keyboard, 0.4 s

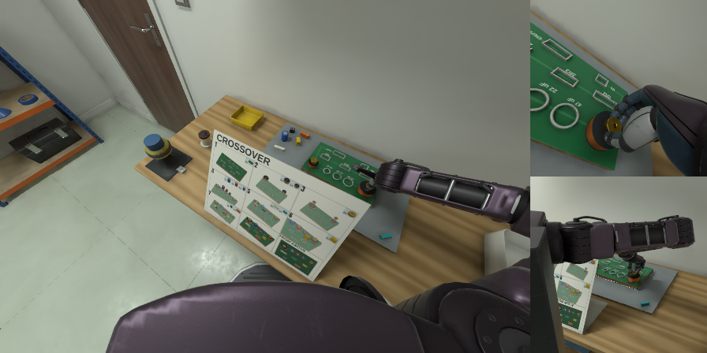R 362 532 301, -1 100 0, 72 0 69, 18, tips 13 24 104, 20 55 105, 5 55 105, -9 36 47, -18 35 43. Base. Camera 604, 0 84 54, 100 0 0

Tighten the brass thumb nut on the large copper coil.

> f1 e17 x15 thumb -1 -1 0 middle 0 1 1
